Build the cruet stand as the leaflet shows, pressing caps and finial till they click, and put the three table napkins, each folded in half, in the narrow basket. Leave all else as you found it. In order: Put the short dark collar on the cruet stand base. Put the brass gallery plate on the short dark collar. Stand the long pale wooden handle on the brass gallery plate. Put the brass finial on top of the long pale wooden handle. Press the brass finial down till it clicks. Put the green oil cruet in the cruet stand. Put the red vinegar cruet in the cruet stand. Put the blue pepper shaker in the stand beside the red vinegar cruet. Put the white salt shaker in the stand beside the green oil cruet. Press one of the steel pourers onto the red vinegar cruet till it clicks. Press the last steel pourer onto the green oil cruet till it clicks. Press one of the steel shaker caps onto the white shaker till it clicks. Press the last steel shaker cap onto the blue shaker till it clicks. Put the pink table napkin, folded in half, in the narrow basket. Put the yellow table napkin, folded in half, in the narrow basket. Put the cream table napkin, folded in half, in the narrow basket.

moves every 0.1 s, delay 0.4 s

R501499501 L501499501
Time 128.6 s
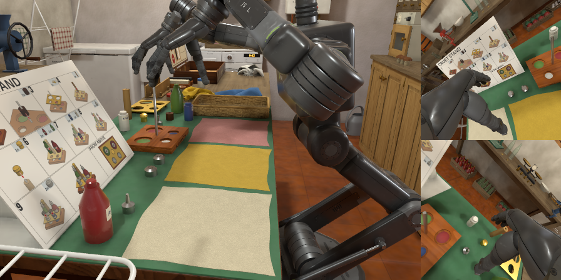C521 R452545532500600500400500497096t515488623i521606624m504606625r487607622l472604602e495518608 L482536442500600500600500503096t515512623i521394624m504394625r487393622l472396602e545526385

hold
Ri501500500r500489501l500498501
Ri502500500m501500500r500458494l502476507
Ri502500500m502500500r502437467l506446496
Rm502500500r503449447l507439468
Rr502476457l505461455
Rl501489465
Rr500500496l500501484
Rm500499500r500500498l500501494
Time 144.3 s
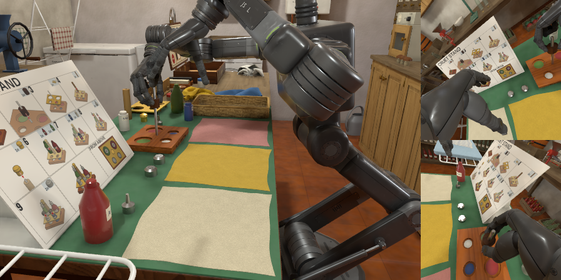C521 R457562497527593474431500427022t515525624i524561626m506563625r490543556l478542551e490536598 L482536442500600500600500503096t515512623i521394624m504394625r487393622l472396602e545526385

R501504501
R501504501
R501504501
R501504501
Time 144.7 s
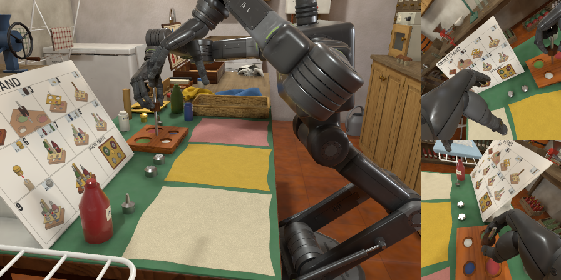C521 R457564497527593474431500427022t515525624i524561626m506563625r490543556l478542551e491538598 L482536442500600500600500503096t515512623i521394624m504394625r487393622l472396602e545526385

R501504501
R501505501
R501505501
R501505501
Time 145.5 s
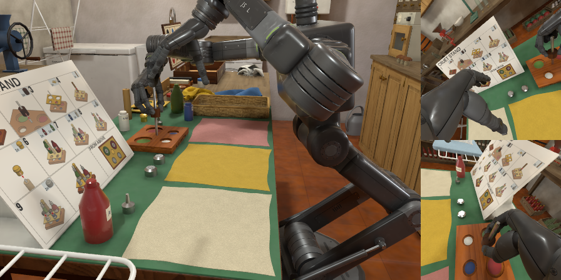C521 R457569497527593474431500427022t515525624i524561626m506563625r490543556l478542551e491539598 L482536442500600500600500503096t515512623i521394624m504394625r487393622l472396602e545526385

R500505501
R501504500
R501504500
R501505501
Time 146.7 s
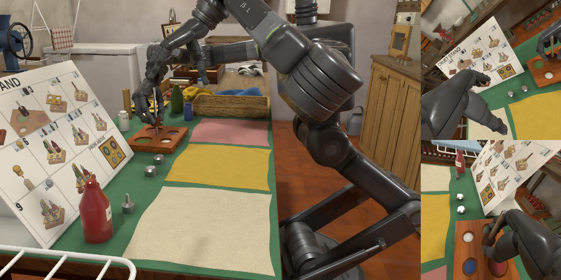C521 R456576497527593474431500427022t515525624i524561626m506563625r490543556l478542551e492543599 L482536442500600500600500503096t515512623i521394624m504394625r487393622l472396602e545526385

R500504501
R500504501
R501504500
R501505500
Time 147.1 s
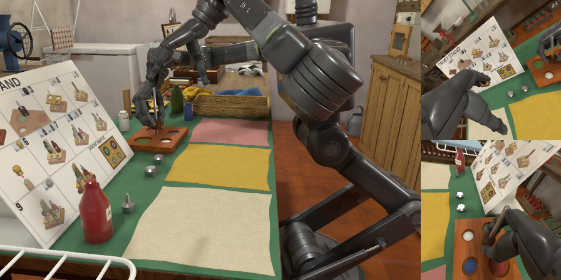C521 R457579497527593474431500427022t515525624i524561626m506563625r490543556l478542551e492545599 L482536442500600500600500503096t515512623i521394624m504394625r487393622l472396602e545526385

R501505501
R501505501
R501504501
R501504500
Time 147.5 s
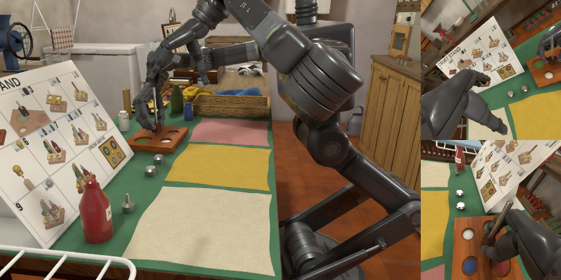C521 R456581497527593474431500427022t515525624i524561626m506563625r490543556l478542551e492546599 L482536442500600500600500503096t515512623i521394624m504394625r487393622l472396602e545526385

hold
hold
Rt500510498i499495498m500497499
Rt500503500i500498500m500499500
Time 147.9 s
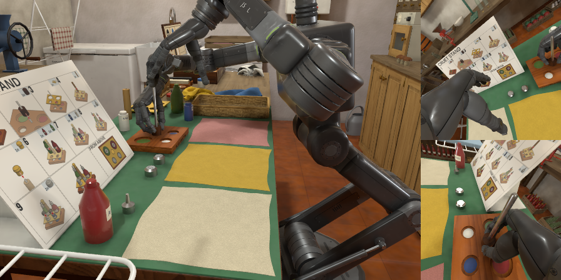C521 R456584497527593474431500427022t515525624i524561626m506563625r490543556l478542551e493547599 L482536442500600500600500503096t515512623i521394624m504394625r487393622l472396602e545526385

Rt500499500i500501500m500501500
Rt500499500i500501500m500501500
Rt500498500i500502500m500502500
Rt500498500i500503500m500503500
Rt500495500i500507500m500506500r500499501l500499501
Rt500492500i500514500m500511500r500499502
Rt500495500i500511500r500498506l500499504
Rt500498500r500499504l501499504
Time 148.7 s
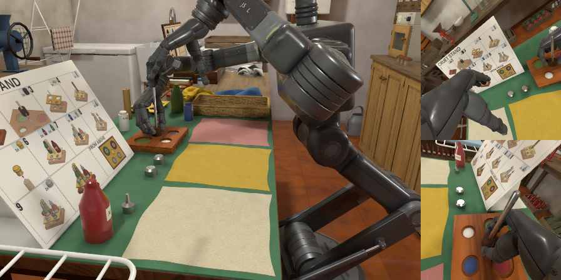C521 R457584497527593474431500427026t515523625i524563626m506565625r490543556l478542551e493548598 L482536442500600500600500503096t515512623i521394624m504394625r487393622l472396602e545526385

Rt500501500l501499506
Rr500498503
Rr500498503l501499504
Rr500499503l500500502
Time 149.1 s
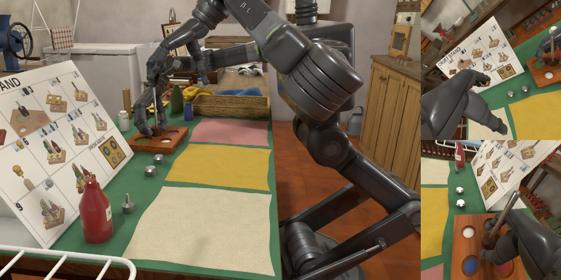C521 R457584497527593474431500427044t515516625i524575626m506575625r490541560l478540553e493548598 L482536442500600500600500503096t515512623i521394624m504394625r487393622l472396602e545526385

hold
Rr500501501
Rr500501501
R501498502t500499500i499501500m500501501r500501501
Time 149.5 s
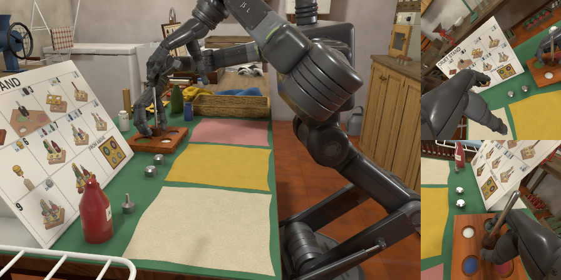C521 R456584497527593474431500427044t515517625i524576626m506576625r490539564l479539559e493548598 L482536442500600500600500503096t515512623i521394624m504394625r487393622l472396602e545526385

R499494503r500500501
R498488504t500498500i500502500m500502500r500500501
R495479506i500502500
R493470509e498483502
R491464511t500497500i500503500m500503500e497479503
R490461512t500498500i500502500m500502500e497479502
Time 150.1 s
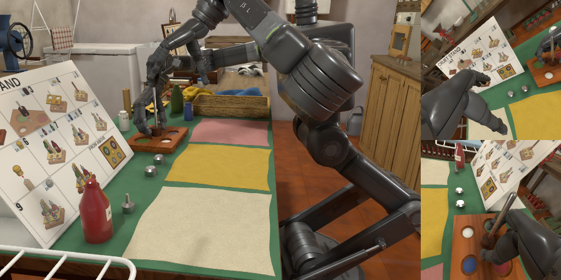C521 R456583497527593474431500427046t515517625i523577626m506577626r490540565l478539559e493547599 L482536442500600500600500503096t515512623i521394624m504394625r487393622l472396602e545526385

R489459512t500496500i500504500m500504500
R489458513t500498500i500502500m500502500
R491463515500501500500t500496500i500504500m500504500
R492467519501503501500i500502500m500502500
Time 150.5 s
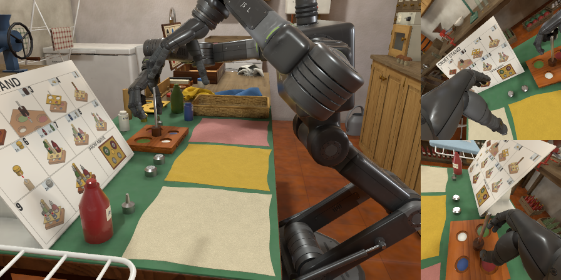C521 R452570501527593474431499427050t515514625i524579626m506580625r490540566l478539559e492541600 L482536442500600500600500503096t515512623i521394624m504394625r487393622l472396602e545526385

R493474527503506501500t500494500i500505500m500505500
R494482534504509502500t500497500i500502500m500502500
R495487539504510503500t500494500i500506500m500506500e512487526
R496490542504511503500t500497500i500503500m500503500
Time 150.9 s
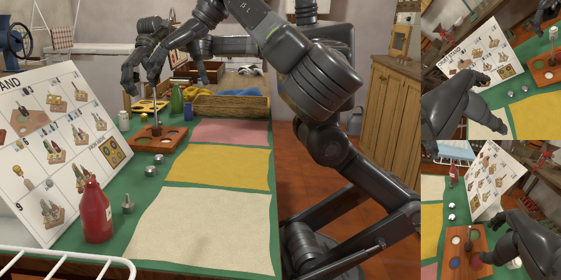C521 R448554507526593474430499428057t515511625i524583626m506583625r490540566l478539559e491533600 L482536442500600500600500503096t515512623i521394624m504394625r487393622l472396602e545526385

R497490543505512503500t500493500i500507500m500507500
R496491542505512503500t500496500i500503500m500504500
R496491541505511503500t500493500i500507500m500507500
R496492542505512503500t500496500i500504500m500504500
